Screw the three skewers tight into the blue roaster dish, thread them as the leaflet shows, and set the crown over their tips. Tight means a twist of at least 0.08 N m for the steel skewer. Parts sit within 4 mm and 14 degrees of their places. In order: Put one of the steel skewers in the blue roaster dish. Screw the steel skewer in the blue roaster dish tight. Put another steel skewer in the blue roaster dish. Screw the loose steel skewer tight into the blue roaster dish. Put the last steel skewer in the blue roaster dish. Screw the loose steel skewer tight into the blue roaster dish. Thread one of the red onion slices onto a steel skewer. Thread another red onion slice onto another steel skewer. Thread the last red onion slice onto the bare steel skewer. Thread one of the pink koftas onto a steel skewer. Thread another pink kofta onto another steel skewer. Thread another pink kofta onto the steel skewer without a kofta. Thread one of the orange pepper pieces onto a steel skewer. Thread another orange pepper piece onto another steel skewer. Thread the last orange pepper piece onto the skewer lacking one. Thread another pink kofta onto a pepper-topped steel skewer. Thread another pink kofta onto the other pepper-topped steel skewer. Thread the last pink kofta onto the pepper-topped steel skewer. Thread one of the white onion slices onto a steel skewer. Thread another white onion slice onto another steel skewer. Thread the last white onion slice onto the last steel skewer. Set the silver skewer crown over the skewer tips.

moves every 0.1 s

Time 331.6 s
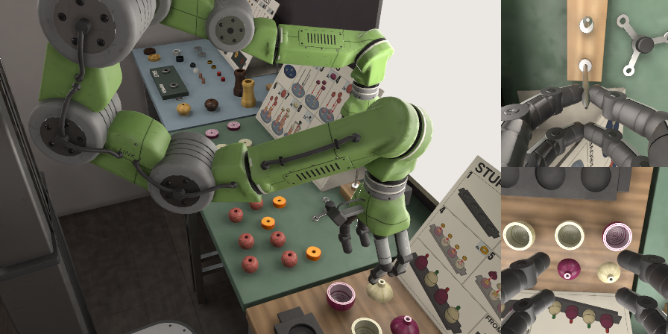C536 R547647387500600500458500591056t518464647i518536647m482536647r482464647e472606392 L562663491501600500406501465001t518509646i518492646m482494645r482506645e486582487

L496476501
L492471502500499500500t500492497m500510496r500490496
L484472504500497501500t500490496i500513494m500512495r500488495
L467478510500493501500t500489495i500516493m500514493r500486493
L452483516500490501500t500488494i500518491m500516491r500484491e461530506
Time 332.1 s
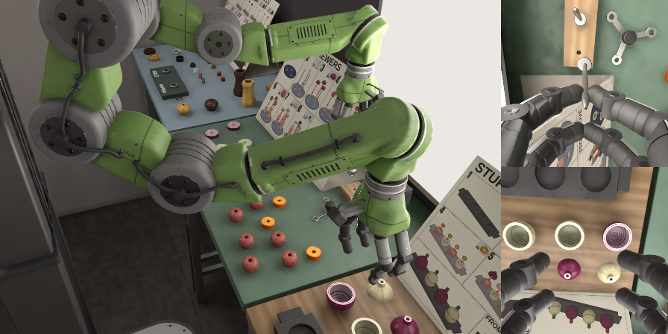C536 R547647387500600500458500591056t518464647i518536647m482536647r482464647e472605392 L556650493501600501408501461001t518509646i518492646m482494646r482505646e477591488

L441489519500488501500t500486493i500520490m500518490r500482490e454528507
L439491520499488501500t500485492i500522488m500520489r500480489e453522506
L438494519499487502500
L439496519500486502500
L439497520500486502500t500486493
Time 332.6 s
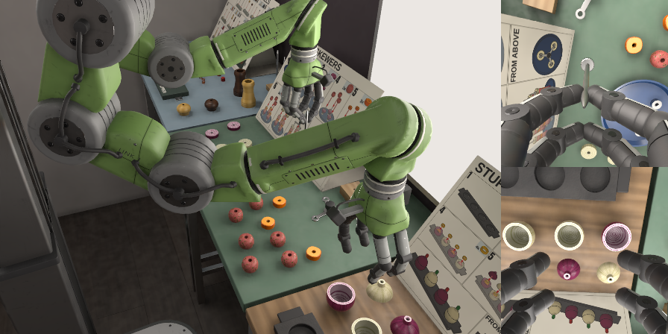C536 R546647387500600500458500591056t518464647i518536647m482536647r482464647e472606392 L525645503502600500419502441000t518508646i518492646m482495645r482505645e451605490

L439498520500487502500
L441499519500487502500
L445499518500488502500
L457501514500491502500e468496496
L470502509500494502500e478494496
